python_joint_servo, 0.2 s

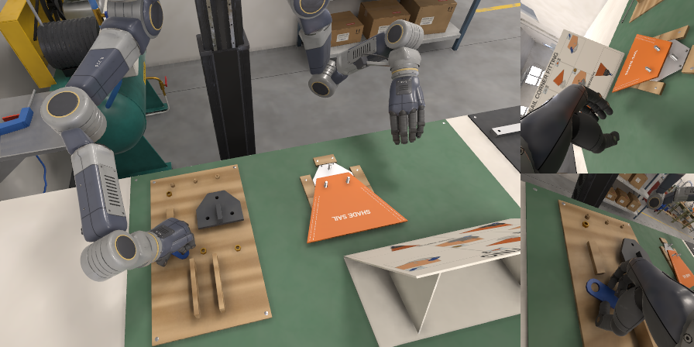R joints 24 77 -93 31 113 -102 -131, 532 -222 -5, -1 0 -100, -75 66 0, 13, tips 17 26 106, 17 66 107, 6 43 73, -10 40 65, -22 39 59. L joints 89 21 -43 120 54 -92 -56, 400 377 96, 33 18 -93, -83 52 -20, 30, tips 15 -24 125, 21 -69 126, 4 -69 125, -12 -70 122, -27 -72 109. Torso joints 625. Base. Camera 909 -79 699, -61 11 -78, 22 98 -3
right.servo_j([0.418, 1.340, -1.622, 0.546, 1.978, -1.780, -2.282])
right.gripper.move(0.013)
right.move_thumb(0.017, 0.026, 0.106)
right.move_index(0.017, 0.066, 0.107)
right.move_middle(0.006, 0.043, 0.073)
right.move_ring(-0.010, 0.040, 0.065)
right.move_little(-0.022, 0.039, 0.059)
left.servo_j([1.549, 0.360, -0.748, 2.093, 0.948, -1.608, -0.978])
left.gripper.move(0.030)
left.move_thumb(0.015, -0.024, 0.125)
left.move_index(0.021, -0.069, 0.126)
left.move_middle(0.004, -0.069, 0.125)
left.move_ring(-0.012, -0.070, 0.122)
left.move_little(-0.027, -0.072, 0.109)
torso.move(0.625)
base.move(0.000, 0.000, 0.000)

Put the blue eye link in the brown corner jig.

right.servo_j([0.423, 1.344, -1.618, 0.554, 1.978, -1.785, -2.276])
right.gripper.move(0.000)
right.move_thumb(0.018, 0.030, 0.105)
right.move_index(0.018, 0.061, 0.106)
right.move_middle(0.006, 0.043, 0.070)
right.move_ring(-0.010, 0.040, 0.062)
right.move_little(-0.021, 0.040, 0.056)
left.move_middle(0.004, -0.069, 0.126)
